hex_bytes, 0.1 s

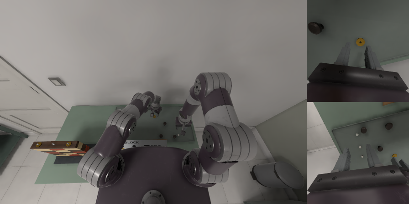R 197 747 310, 7 100 1, -100 7 3, 44. L 17 885 495, 0 100 -1, -87 0 49, 40. Base. Head 0 54. Camera 947, 0 81 58, 100 0 0

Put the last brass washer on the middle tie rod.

83584A93E7C680B7E4883800800800800800800925800800800800800
